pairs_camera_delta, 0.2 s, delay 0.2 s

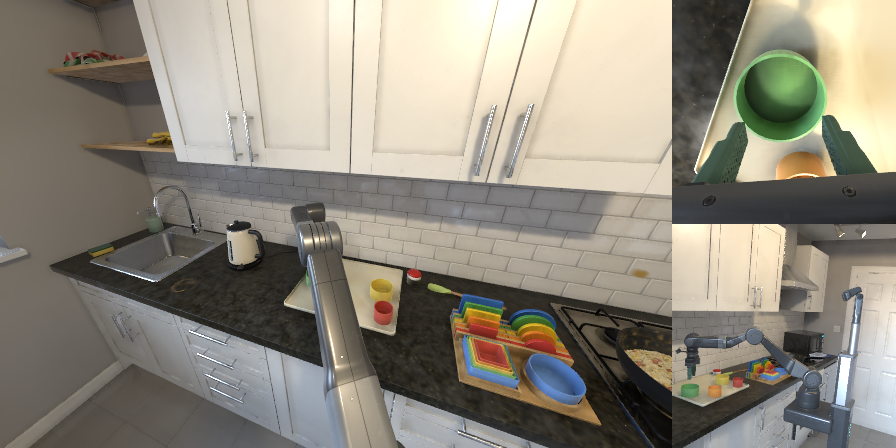R -79 159 987, 1 91 40, 98 -8 16, 64. Base. Camera 691, 0 -91 -40

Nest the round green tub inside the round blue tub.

position x=-6 y=+0 z=+5 rotation rx=+0.5 ry=-0.3 rz=+0.1 | base forward=+0 left=+0 turn_left=+0.0
